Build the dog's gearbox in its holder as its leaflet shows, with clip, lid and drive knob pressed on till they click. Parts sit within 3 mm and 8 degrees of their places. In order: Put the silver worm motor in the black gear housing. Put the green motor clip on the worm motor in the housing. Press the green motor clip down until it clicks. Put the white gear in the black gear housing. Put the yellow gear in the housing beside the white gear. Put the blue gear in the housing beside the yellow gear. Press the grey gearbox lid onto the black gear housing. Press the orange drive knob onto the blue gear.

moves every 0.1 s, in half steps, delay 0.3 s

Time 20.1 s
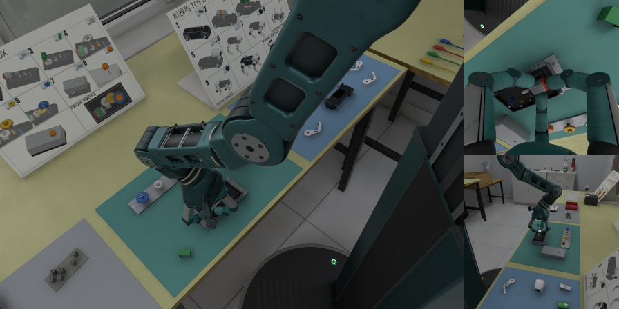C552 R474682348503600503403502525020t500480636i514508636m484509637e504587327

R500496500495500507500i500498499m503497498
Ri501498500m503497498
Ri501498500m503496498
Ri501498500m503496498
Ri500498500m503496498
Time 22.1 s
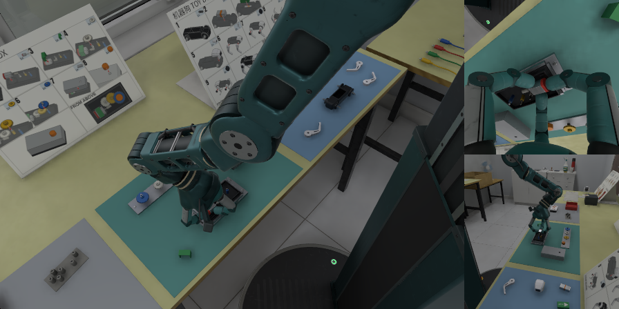C552 R474682348508599508404506526019t500480636i514508634m484509637e500585328

R503500500i500498501m504495496
R503494500i501498501m504495496
R501490502497500502500t500504498i501498501m504495497
R501488502492500506500t500503498i500498500m504495497
R502490499489500512500i500498500m504495497
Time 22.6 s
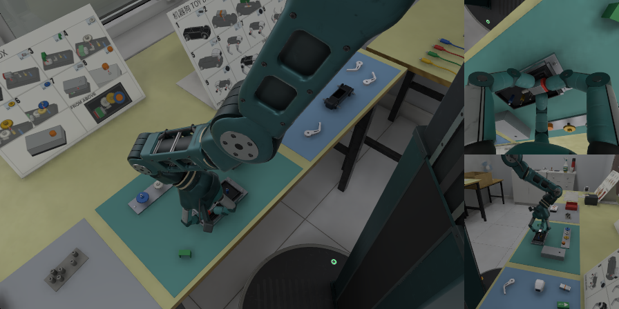C552 R474682348508599508404505526019t500480636i514508634m484509637e500585327

R502494499487500513500i500498500m504495497
R500498500492500509500t500504498i500498500m504495497
Ri500498500m504495497
Ri500498500m504495497
Ri500498500m504495497
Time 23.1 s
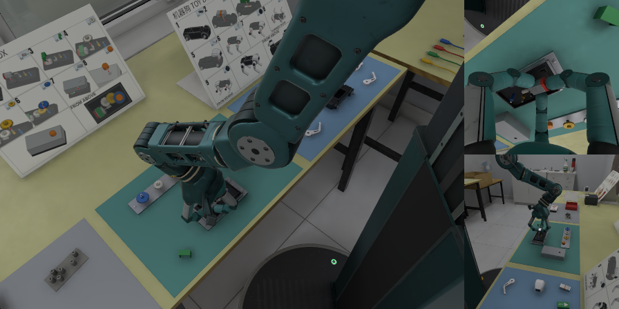C552 R474680348501600501403501526019t500480636i514508635m484509637e506587327

Ri500498500m504495497
R500506500500502500500i500498499m504495497
R499510498500504500500i500498499m504495497
R497510500i500498499m504495497
R498508501i500498499m504495497
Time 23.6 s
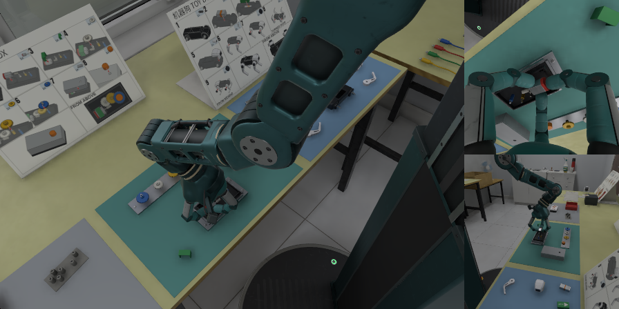C552 R474680348500600500403500526019t500480637i514508636m484509637e507588327

R501506502500500497500i500498500m504495497
R504504502503500495500i500498500m504495497
R503504500510500490500t500503498i501498500m504495497
R500506500516500485500i500498499m504495497
Ri501498500m504495497
